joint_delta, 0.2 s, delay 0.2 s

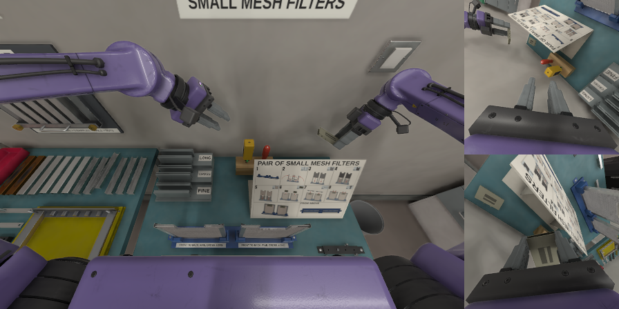R joints 133 68 43 88 -19 -106 -13, 485 -386 1020, -12 36 -92, -83 47 30, 51. L joints 157 41 45 120 -17 -44 75, 441 33 1158, 23 -63 -74, -25 70 -67, 28. Torso joints 746. Base. Head 0 55. Camera 123 0 1451, 57 0 -82, 0 -100 0

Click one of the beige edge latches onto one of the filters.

R542450495616581598697490 L500501500500500499500500 B500500500 E500500
